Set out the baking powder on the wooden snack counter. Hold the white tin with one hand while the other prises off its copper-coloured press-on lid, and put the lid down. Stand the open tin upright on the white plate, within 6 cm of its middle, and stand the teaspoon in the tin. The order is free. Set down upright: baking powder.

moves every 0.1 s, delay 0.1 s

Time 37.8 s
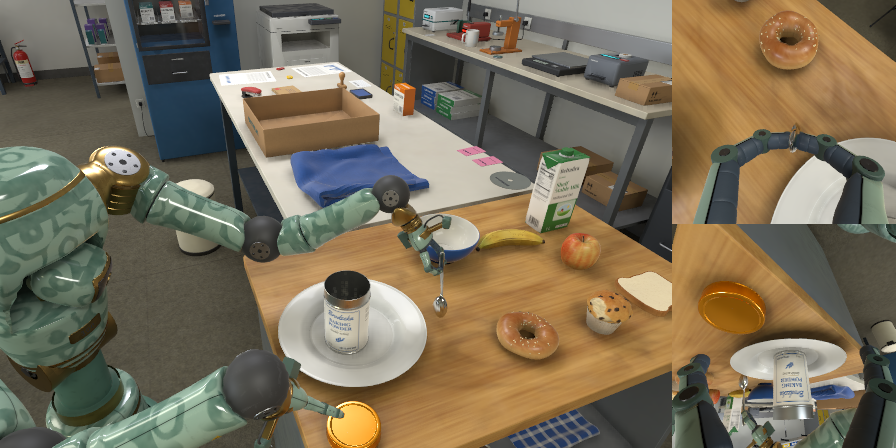C533 R491634342518585550406500535083t500443592i500557593e424616308 L550624409559576471455500411000t500511585i500501585e468620419

L468453483497519492500t500498499i500503498
L464457480497521492500
L461461480498521493500
L458466483500517497500i500502498e501497500
L455472487503513502500e503495511
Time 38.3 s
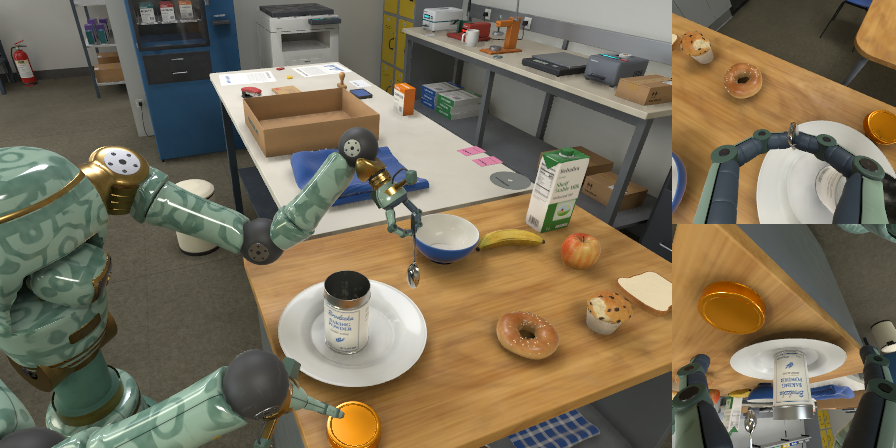C533 R491634342518585550406500535083t500443592i500557593e424616308 L532601398554566448427505432000t500511585i500501585e468620418

L454480492506508507500e504492534
L455488496508503510500e503485551
L464496499507501510500e501483543
L476499500504500508500e500486526
L488499499502500505500e501491511
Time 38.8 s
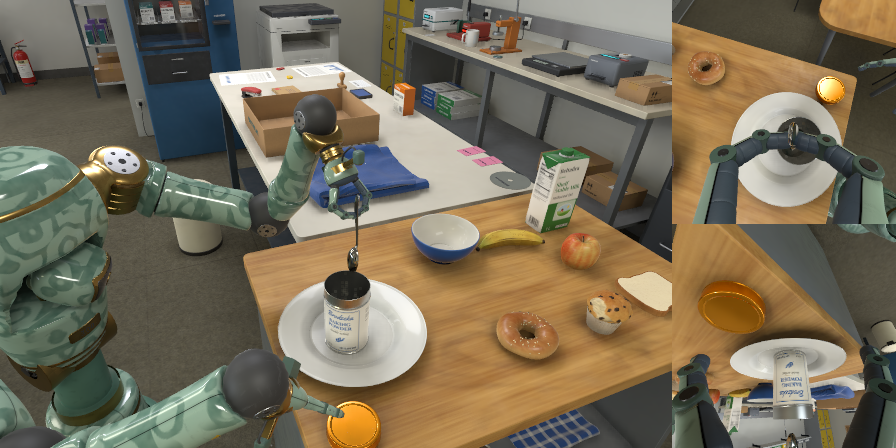C533 R491634342518585550406500535083t500443592i500557593e424616308 L510594395538579451420502440000t500511585i500501585e468613437

hold
hold
hold
hold
hold
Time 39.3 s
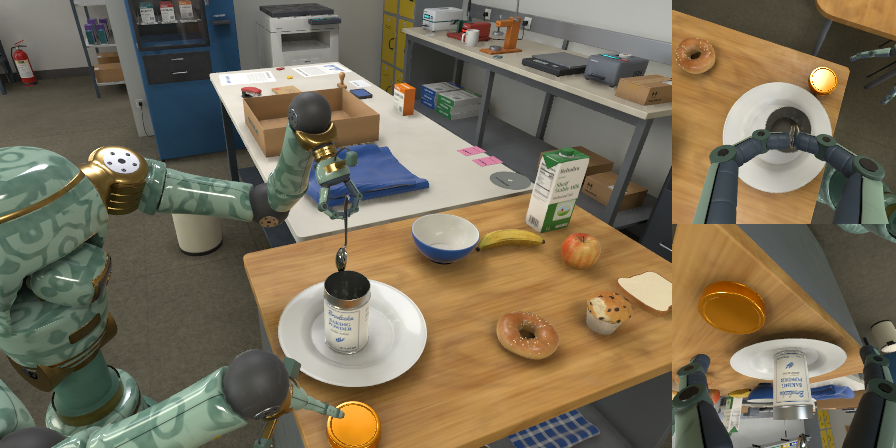C533 R491634342518585550406500535083t500443592i500557593e424616308 L508594395536580452420500440000t500511585i500501585e469612438

hold
hold
L499499500
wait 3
L499508499e497504507
L499519498e493508515
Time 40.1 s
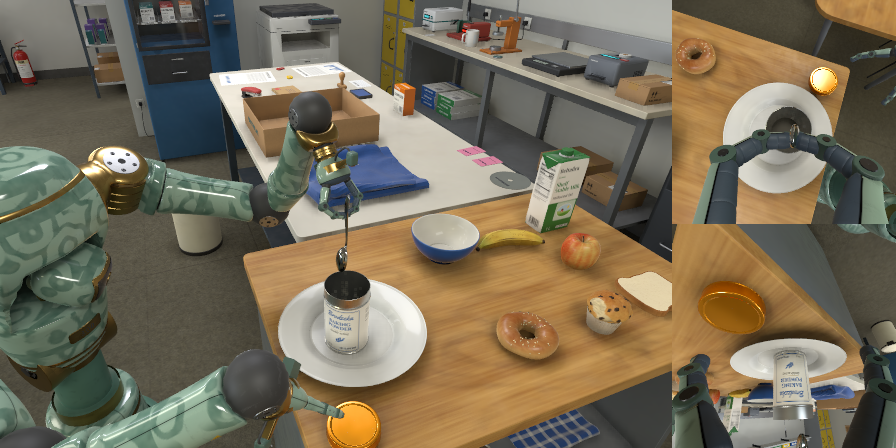C533 R491634342518585550406500535083t500443592i500557593e424616308 L509594395536580452420500440000t500511585i500501585e468613440

L498529497500499500500e489511520
L498536494e487511521
L498539492e487512517
L498538491e489515509
L499533493
